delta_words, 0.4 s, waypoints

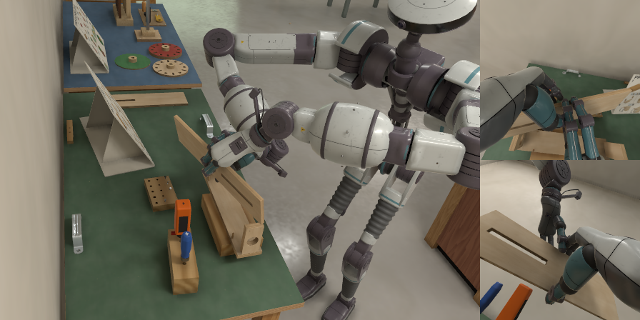R 37 786 1029, -78 25 -58, -16 -97 -19, 105, tips 21 -8 153, 29 116 154, 6 119 155. L 34 749 997, -18 79 59, 76 -28 59, 38, tips 20 -29 153, 30 -88 155, 5 -87 154. Base. Camera 1888, 8 60 80, 99 -13 0

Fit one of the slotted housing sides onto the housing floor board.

R right 1 up 1 near 1 tipaway 1 close 14t501525503i500480501m500498500 L left 1 down 2 away 2 tipaway 0 open 1t501500500i500501500m501500500
